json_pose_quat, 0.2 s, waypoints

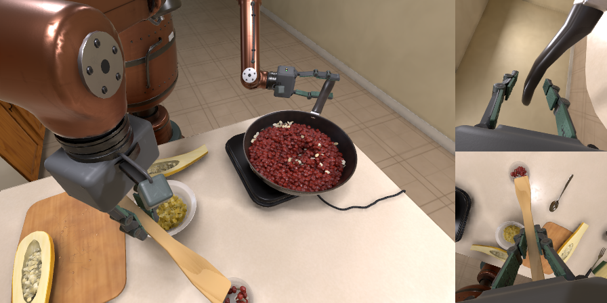R 568 -601 1194, -3 -3 -100, -2 -100 3, 18. L 790 86 1071, 98 20 1, 0 2 -100, 61. Camera 760 -699 1548, -27 60 -75, 92 40 -1
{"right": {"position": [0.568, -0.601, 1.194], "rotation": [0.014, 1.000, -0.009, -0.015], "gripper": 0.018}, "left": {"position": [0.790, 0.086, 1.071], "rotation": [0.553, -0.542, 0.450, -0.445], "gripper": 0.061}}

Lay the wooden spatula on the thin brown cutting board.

{"right": {"position": [0.526, -0.598, 1.204], "rotation": [0.017, 0.998, -0.064, 0.004], "gripper": 0.000}, "left": {"position": [0.786, 0.086, 1.070], "rotation": [0.552, -0.543, 0.451, -0.444], "gripper": 0.076}}
